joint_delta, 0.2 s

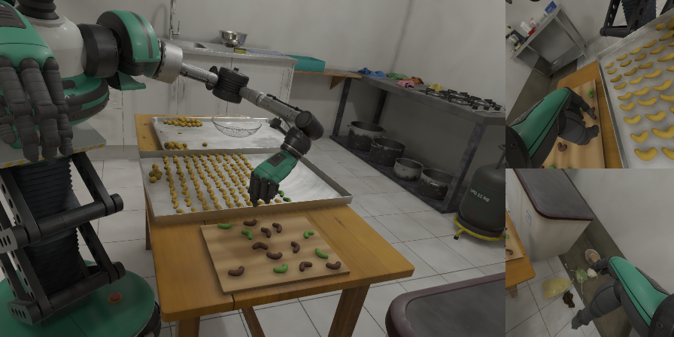R joints 96 52 -50 122 69 -105 58, 488 -167 337, 0 0 -100, 100 0 0, 96, tips 15 -12 123, 21 106 124, 4 106 125, -13 107 122, -28 104 102. L joints 67 65 -57 84 112 -87 -89, 488 320 65, -1 1 -100, 22 97 1, 11, tips 15 -28 124, 15 -66 126, 7 -43 74, -10 -40 66, -21 -39 59. Torso joints 161. Base. Camera 903 -307 490, -54 74 -41, 76 63 13

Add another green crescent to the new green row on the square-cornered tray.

R500500501500501500500500 L537436471489477529566500t500500500i500500500m500500500r500500500l501500500 B500500500
